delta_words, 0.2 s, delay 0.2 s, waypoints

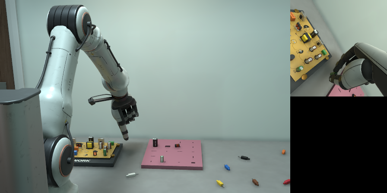R -90 488 1414, 27 96 0, -17 5 99, 0, tips 31 50 178, 30 79 176, 8 57 91, -14 53 83, -30 54 77. Base. Camera 593, -1 23 97, 100 3 0

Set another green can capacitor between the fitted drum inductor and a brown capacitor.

R left 29 up 2 away 1 tipnear 1 ccw 10 tipleft 1 open 1t501505499i499496498m500500500r499499501l501500500 B500500500
